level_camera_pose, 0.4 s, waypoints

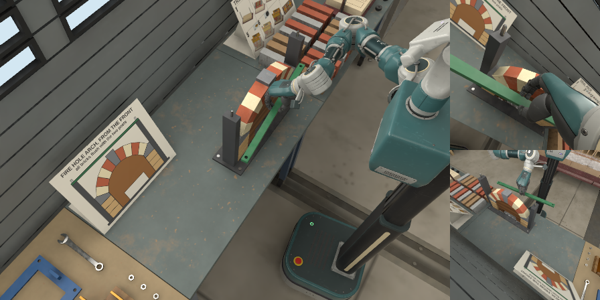R 187 1080 820, -1 100 0, -85 -1 52, 18, tips 14 30 124, 24 63 125, 7 64 125, -10 43 56, -22 41 51. Base. Camera 1369, 0 86 51, 100 -1 0
R547770455499600500415499552018t500500500i500500500m500500500r500500500l500500500 B500500500

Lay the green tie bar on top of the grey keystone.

R545754462501600502415500553004t503526490i498489496m498486493
